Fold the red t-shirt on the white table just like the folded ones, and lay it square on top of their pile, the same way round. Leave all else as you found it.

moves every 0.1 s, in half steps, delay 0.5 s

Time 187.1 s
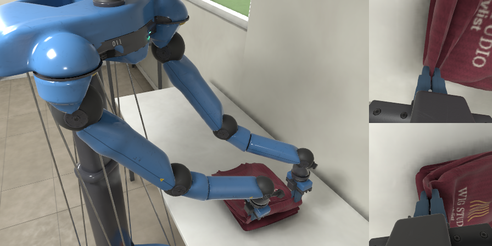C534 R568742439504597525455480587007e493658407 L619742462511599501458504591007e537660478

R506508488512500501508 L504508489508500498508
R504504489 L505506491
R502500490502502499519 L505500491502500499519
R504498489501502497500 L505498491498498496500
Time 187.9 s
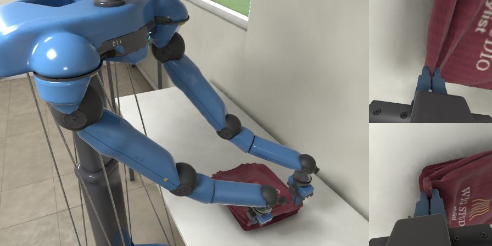C534 R570744437502594533456472585011e497655404 L620744459512599507459498591010e540657475

R507496483497502495500 L507498483497500495500
R506496484 L506494484497500495500
R506492486496500497500 L506490486
R506484488495500498500 L506486488497500499500
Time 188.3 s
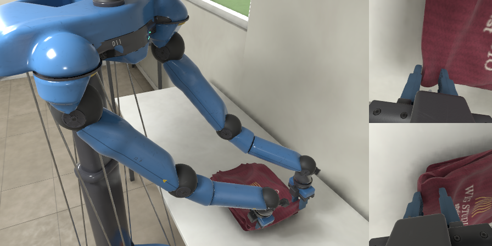C534 R571744434504594533456472585032e497656403 L621744457515599506459501591032e540657474

R504476489495500498503 L506476490
R503466492496500497500 L503466492
R500458496496500497508 L502458495500500500508
R499452498495500498500 L498450496
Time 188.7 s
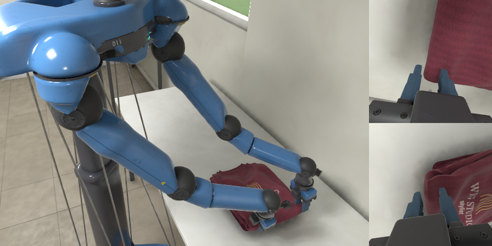C534 R572743431506594532456474586032e496657401 L622743453519598504459504591032e539658473

R497452499 L496452500
R497470499497500499500 L498470501
hold
R501500502
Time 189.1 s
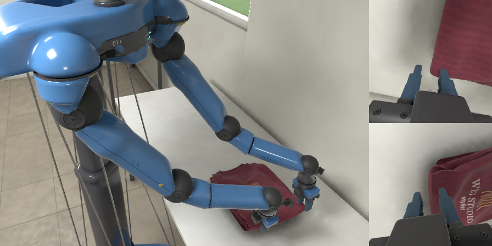C534 R574738428508595529455477587032e493659401 L623738451520598503459506591032e538658473

hold
hold
hold
L497498499
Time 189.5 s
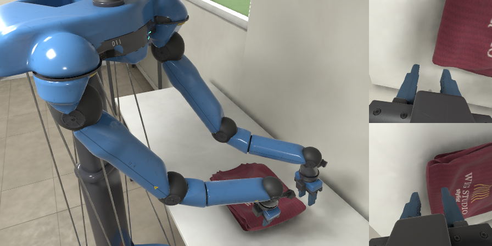C534 R573729428509596526455480587040e489662401 L623729451520598503459506591040e536660473

hold
hold
hold
hold
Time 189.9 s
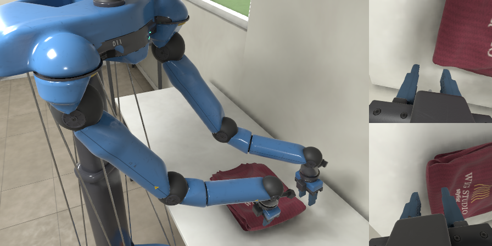C534 R573729428509596526455481587040e489662401 L623729451520598503459505591040e536660473

R502500499 L500500500
L502500499
hold
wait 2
R497496499498492501500 L494494505500498500500
